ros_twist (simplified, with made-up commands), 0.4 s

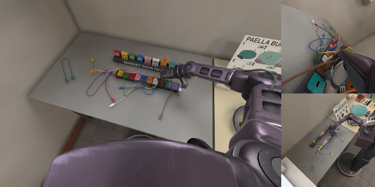R 501 -140 838, 12 8 -99, 27 96 11, 3, tips 11 30 89, 15 54 93, 5 38 52, -8 36 47, -18 35 43. Base. Head 0 63. Camera 114 -3 1433, 45 0 -89, 0 -100 0

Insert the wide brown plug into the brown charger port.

twist: {linear: {x: 0.001, y: -0.001, z: 0.003}, angular: {x: 0.07, y: -0.02, z: 0.00}}
gripper: {position: 0.009}
thumb: {thumb_x: -0.020, thumb_y: -0.077, thumb_z: 0.050}
index: {index_x: -0.019, index_y: 0.090, index_z: 0.065}
middle: {middle_x: 0.000, middle_y: 0.000, middle_z: 0.000}
ring: {ring_x: 0.000, ring_y: 0.000, ring_z: 0.000}
little: {little_x: 0.000, little_y: 0.000, little_z: 0.000}
cmd_vel: {linear: {x: 0.000, y: 0.000}, angular: {z: 0.000}}
head: {pan: 0.00, tilt: 0.00}
